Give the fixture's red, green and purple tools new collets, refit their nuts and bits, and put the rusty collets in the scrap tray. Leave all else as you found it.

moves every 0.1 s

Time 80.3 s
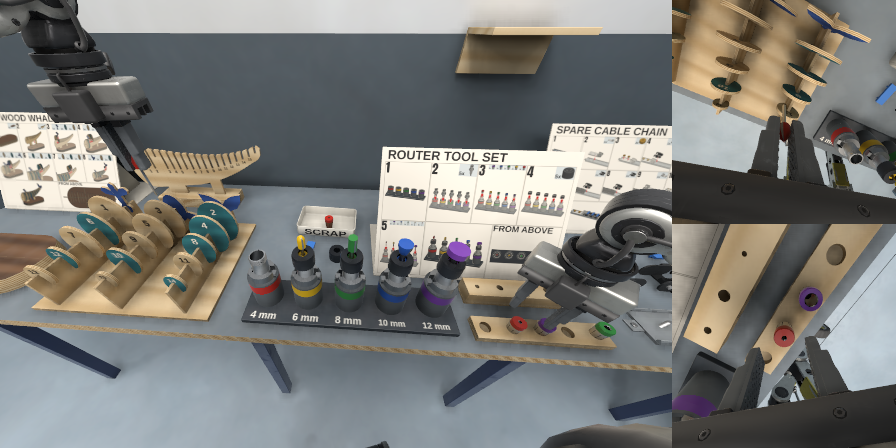C542 R585603299500600500567500425042e626545239 L412552341500600500599500513010e396514273

R499522500
R499520500
R500517500
R500511500
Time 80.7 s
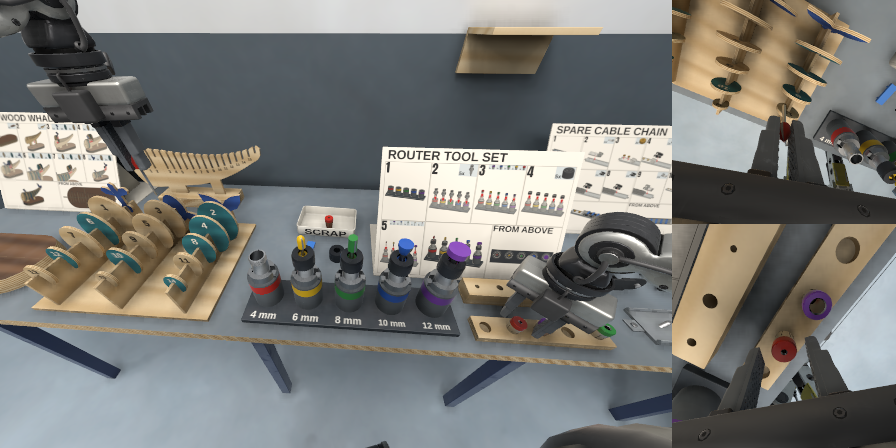C542 R585611299500600500567500425042e626544241 L412552341500600500599500513010e396514273

hold
hold
hold
R500500500500500500460
R500500500500500500460
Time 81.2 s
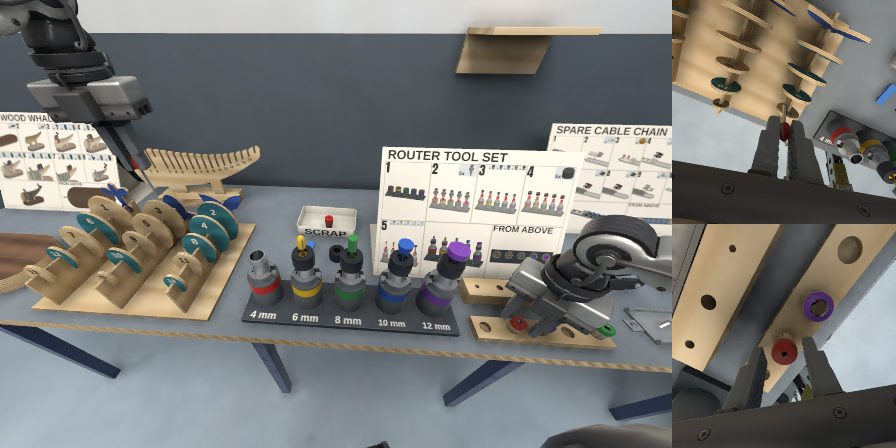C542 R585611299500600500567500425024e626544241 L412552341500600500599500513010e396514273

R500500500500500500464
hold
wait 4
R500486500e499505497
R500471500
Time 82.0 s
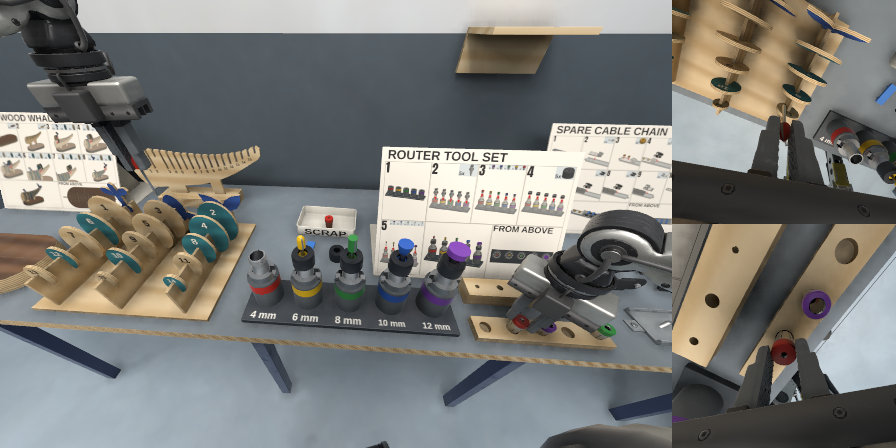C542 R585609299500600500567500425024e626544240 L412552341500600500599500513010e395514273

R500458500
R500450500
R499445500e500502508
R497445500e500500516
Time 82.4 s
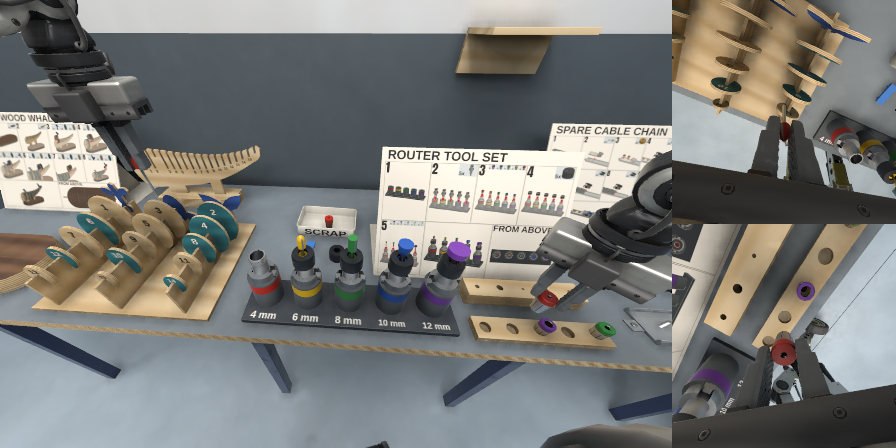C542 R585586299499600500567501425024e626545240 L412552341500600500599500513010e396514273

R491447501e500493525
R483450503e500485533
R471456505e498479542
R461465506
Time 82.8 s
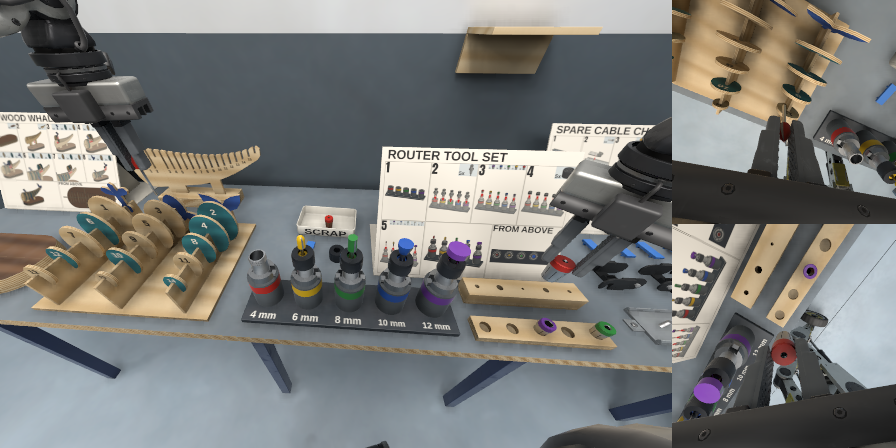C541 R576566300500600500567500425024e626540253 L412551341500600500599500513010e395514273

R453476508
R448486508
R446493508
R446496509e473469546
